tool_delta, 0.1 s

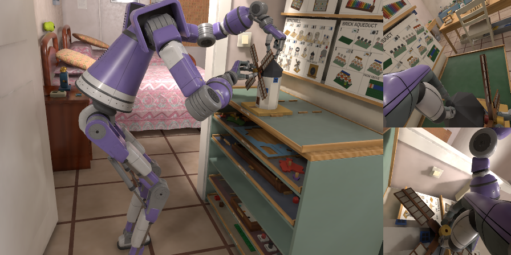R 295 235 1413, 96 0 28, -24 -50 83, 18, tips 15 29 124, 24 63 126, 6 63 125, -10 41 64. L 382 163 1436, 0 100 0, -83 0 56, 4, tips 15 -31 124, 16 -57 126, 7 -45 62, -10 -43 56. Base. Camera 1235, 2 35 94, 100 -5 0

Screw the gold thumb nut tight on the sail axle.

R501500500500500547484t501512497i499494498m500494498r500500497 L500501503500500500496t501489497i502512496m500501501r500500500 B500500500
